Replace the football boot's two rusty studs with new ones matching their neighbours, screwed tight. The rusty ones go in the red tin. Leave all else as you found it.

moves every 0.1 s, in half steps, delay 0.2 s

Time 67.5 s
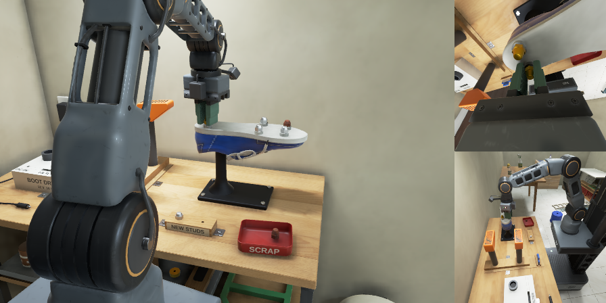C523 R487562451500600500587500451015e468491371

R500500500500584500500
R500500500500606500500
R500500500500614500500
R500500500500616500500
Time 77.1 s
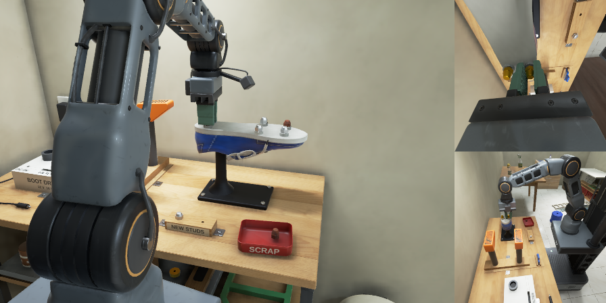C523 R487562451499600500470500405015e468491371

R500500500499618498500
R500500500499616498500
R500500500499618498500
R500500500499618498500
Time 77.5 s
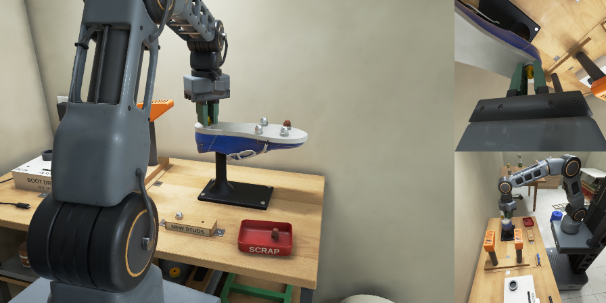C523 R487562451500600501408500462015e468491371

R500498500499618498500
R500498500499618498500
R500498500499618498500
R500498500500616500500
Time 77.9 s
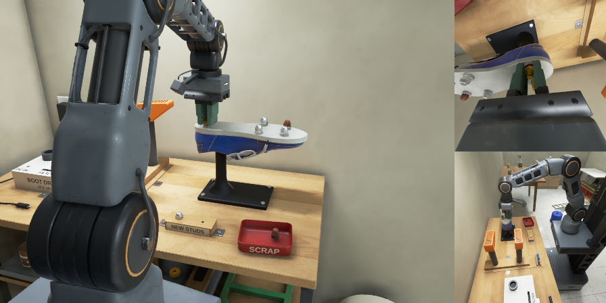C523 R487562451500600500412500547015e468491371

R500498500500616500500
R500498500499618498500
R500498500499618498500
R500498500499618498500
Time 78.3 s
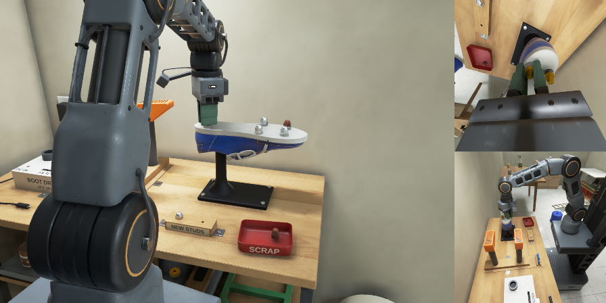C523 R487562451500600500479500598015e468491371

R500498500499618498500
R500498500499600498500
R500498500499572498500
R500498500500540500500
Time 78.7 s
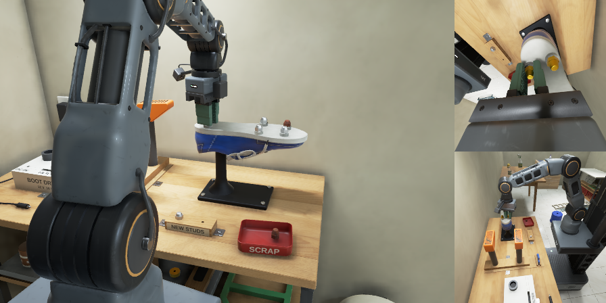C523 R487562451500600500562500578015e468491371

R500498500500516500500
hold
hold
R500498500500500500510
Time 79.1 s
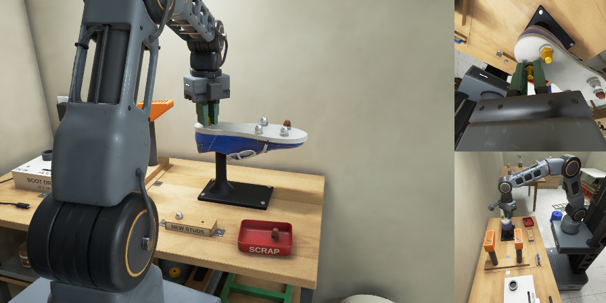C523 R487562451500600500586500552015e468491371

R500498500500500500508
hold
hold
hold
hold
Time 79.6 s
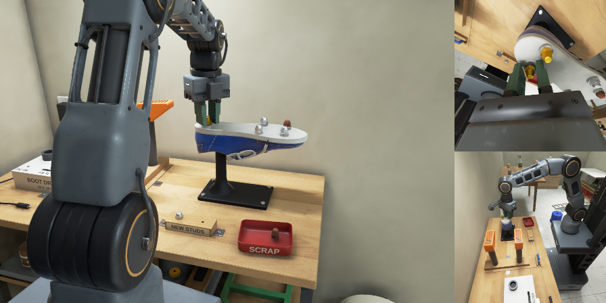C523 R487562451500600500586500551023e468491371

R500500500500472500500
R500500500500442500500
R500500500500414500500
R500500500500394500500
R500500500501384502500
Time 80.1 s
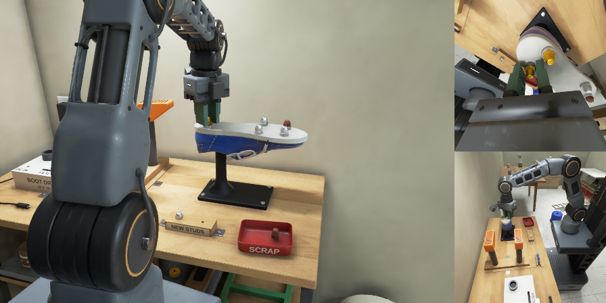C523 R487562451500600500573500568023e468491371

R500500500501382502500
R500500500500384500500
R500500500500382500500
R500500500498380501500
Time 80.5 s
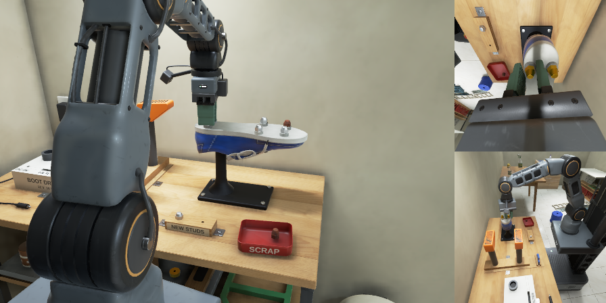C523 R487562451500600501499499600023e468491371

R500500500498382501500
R500500500501384502500
R500500500501384502500
R502500499500384500500
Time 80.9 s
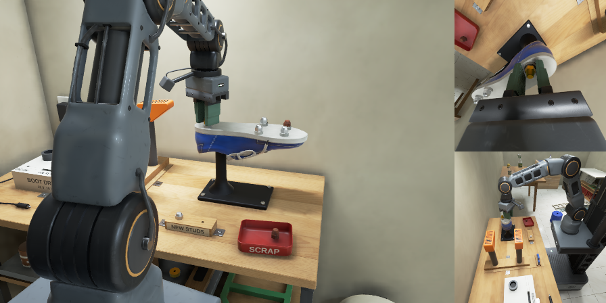C523 R487562451500600500422500563023e468491371

R500500500500382500500
R500500500501382502500
R500500500501384502500
R500500500500384500500
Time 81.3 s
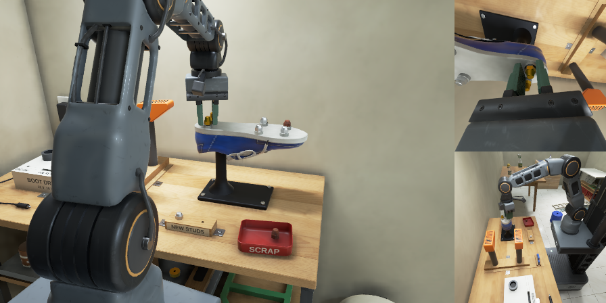C523 R487562451500600500402500480023e468491371

R500500500500382500500
R500500500500382500500
R500500500501382502500
R500500500501382502500
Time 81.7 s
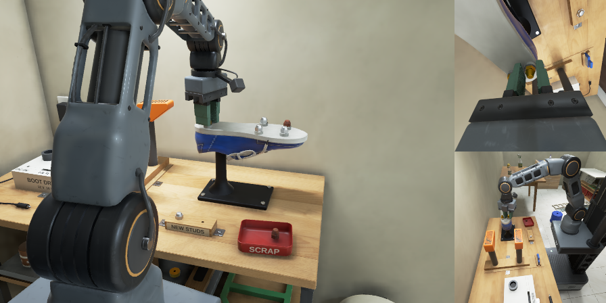C523 R487562451500600500462500407023e468491371

R500500500500384500500
R500500500500384500500
R500500500500388500500
R500500500501414502500
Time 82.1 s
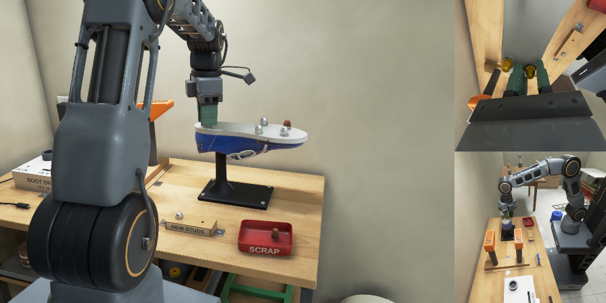C523 R487562451500600500547500412023e468491371

R500500500501444502500
R500498500500472500500
hold
R500500500
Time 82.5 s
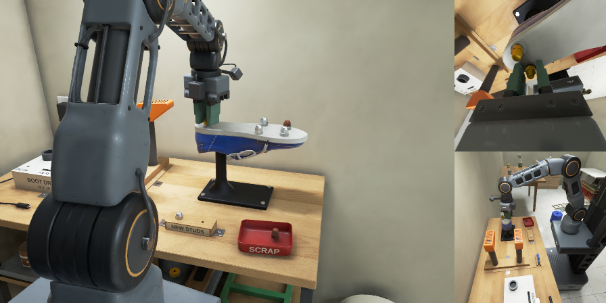C523 R486562451500600500586500448023e468491371

hold
R500500500500502500477
R500500500
R500500500500500500500
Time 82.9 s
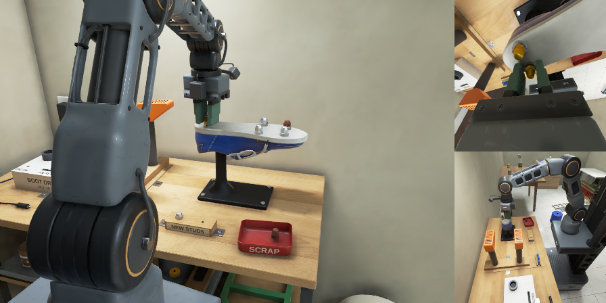C523 R487562451500600500588500452023e468491371

hold
hold
R500500500
R500500500500504500500
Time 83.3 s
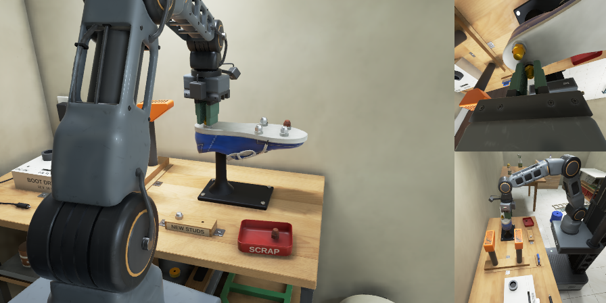C523 R487562451500600500587500451015e468491371

R500500500500526500500
R500500500500556500500
R500500500500586500500
R500500500500606500500
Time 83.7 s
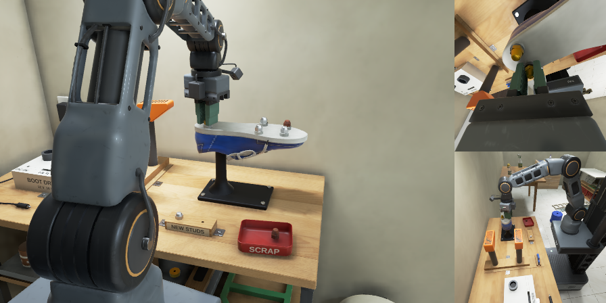C523 R487562451500600500575500434015e468491371

R500500500499614498500
R500500500499616498500
R500500500499618498500
R500500500499618498500
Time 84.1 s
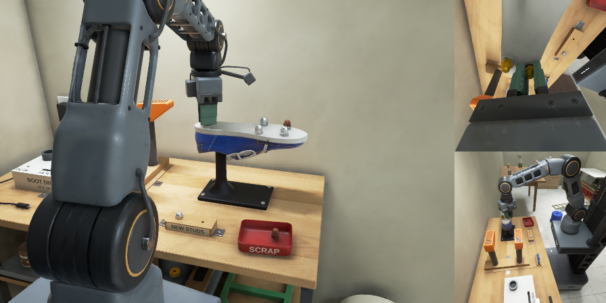C523 R487562451500600500503500400015e468491371

R500500500499616498500
R500500500499616498500
R500500500499618498500
R500500500499616498500
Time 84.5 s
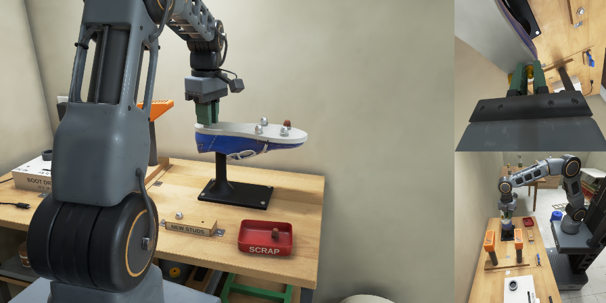C523 R487562451500600500432500427015e468491371

R500500500500616500500
R500500500500618500500
R500500500499618498500
R500500500499616498500
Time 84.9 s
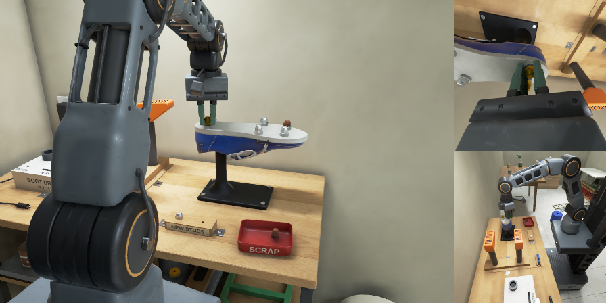C523 R487562451500600500400500505015e468491371

R500500500499618498500
R500500500499618498500
R500500500499618498500
R500500500499618498500
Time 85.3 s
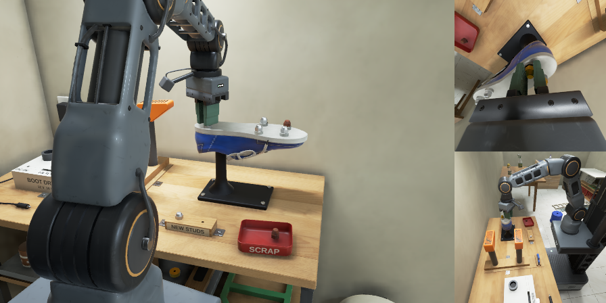C523 R487562451500600500440500580015e468491371

R500500500499618498500
R500500500499618498500
R500502500499618498500
R500502500499612498500
